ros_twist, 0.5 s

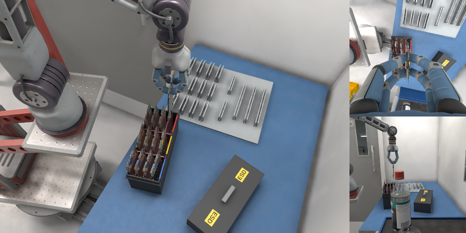R 681 15 323, -2 1 -100, 100 -2 -2, 0, tips 18 -8 146, 18 8 146, -18 8 146, -18 -9 146. Base. Camera 763 -469 916, -8 54 -84, 99 14 0

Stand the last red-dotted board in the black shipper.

twist: {linear: {x: 0.004, y: 0.000, z: -0.120}, angular: {x: -0.02, y: 0.00, z: 0.02}}
gripper: {position: 0.000}
thumb: {thumb_x: 0.000, thumb_y: 0.000, thumb_z: 0.000}
index: {index_x: 0.000, index_y: 0.000, index_z: 0.000}
middle: {middle_x: 0.000, middle_y: 0.000, middle_z: 0.000}
ring: {ring_x: 0.000, ring_y: 0.000, ring_z: 0.000}
cmd_vel: {linear: {x: 0.000, y: 0.000}, angular: {z: 0.000}}
